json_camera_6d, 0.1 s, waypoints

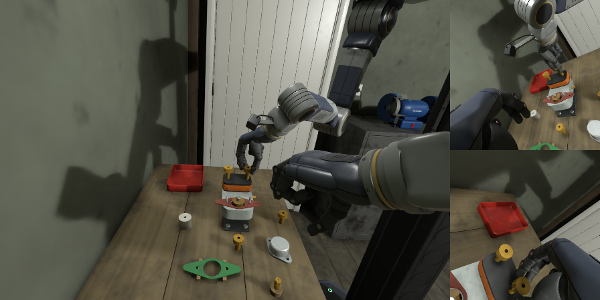R 67 51 637, -6 92 39, -58 -35 73, 20, tips 15 29 125, 24 63 126, 7 64 126, -10 40 66, -22 39 59. L 113 90 339, -23 76 61, 48 63 -60, 55, tips 15 -12 124, 24 -82 125, 6 -82 126, -10 -40 66, -21 -39 60. Base. Camera 430, 6 -92 -39
{"right": {"position": [0.067, 0.051, 0.637], "rotation": [-0.810, 0.182, -0.558, -0.583, -0.354, 0.731], "gripper": 0.020, "thumb": [0.015, 0.029, 0.125], "index": [0.024, 0.063, 0.126], "middle": [0.007, 0.064, 0.126], "ring": [-0.010, 0.040, 0.066], "little": [-0.022, 0.039, 0.059]}, "left": {"position": [0.113, 0.090, 0.339], "rotation": [0.846, -0.160, 0.509, 0.483, 0.633, -0.604], "gripper": 0.055, "thumb": [0.015, -0.012, 0.124], "index": [0.024, -0.082, 0.125], "middle": [0.006, -0.082, 0.126], "ring": [-0.010, -0.040, 0.066], "little": [-0.021, -0.039, 0.060]}, "base": [0.000, 0.000, 0.000]}

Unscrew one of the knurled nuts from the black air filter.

{"right": {"position": [0.068, 0.051, 0.637], "rotation": [-0.561, 0.292, -0.774, -0.825, -0.270, 0.496], "gripper": 0.004, "thumb": [0.017, 0.046, 0.119], "index": [0.023, 0.056, 0.124], "middle": [0.006, 0.058, 0.122], "ring": [-0.010, 0.040, 0.063], "little": [-0.021, 0.040, 0.056]}, "left": {"position": [0.113, 0.089, 0.339], "rotation": [0.846, -0.160, 0.508, 0.483, 0.634, -0.604], "gripper": 0.055, "thumb": [0.015, -0.011, 0.124], "index": [0.024, -0.082, 0.125], "middle": [0.006, -0.082, 0.126], "ring": [-0.010, -0.041, 0.066], "little": [-0.021, -0.039, 0.060]}, "base": [0.000, 0.000, 0.000]}
